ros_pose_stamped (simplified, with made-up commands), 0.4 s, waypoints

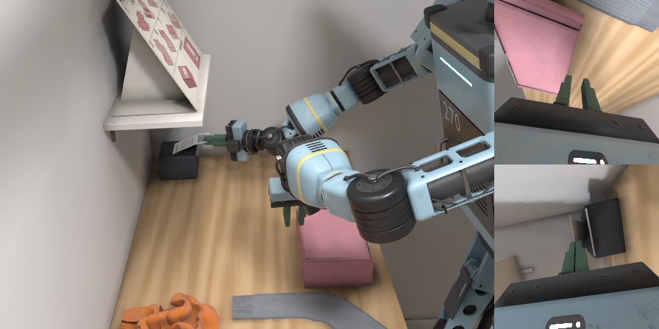R 599 -619 889, 89 -45 -10, -11 0 -99, 0. L 426 -75 919, 0 -34 -94, 100 0 0, 20. Base. Camera 615 1250 1716, -6 -90 -44, -99 9 -5
right_pose: {position: {x: 0.5986, y: -0.6187, z: 0.8887}, orientation: {x: -0.403, y: 0.622, z: -0.579, w: 0.339}}
right_gripper: {position: 0.0002}
left_pose: {position: {x: 0.4265, y: -0.0752, z: 0.9194}, orientation: {x: 0.696, y: 0.696, z: -0.125, w: 0.122}}
left_gripper: {position: 0.0200}
base: {forward: 0.0000, left: 0.0000, turn_left: 0.000}

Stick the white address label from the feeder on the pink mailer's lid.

right_pose: {position: {x: 0.5309, y: -0.4806, z: 0.9388}, orientation: {x: -0.395, y: 0.614, z: -0.575, w: 0.369}}
right_gripper: {position: 0.0001}
left_pose: {position: {x: 0.4414, y: -0.0656, z: 0.9231}, orientation: {x: 0.600, y: 0.785, z: -0.110, w: 0.109}}
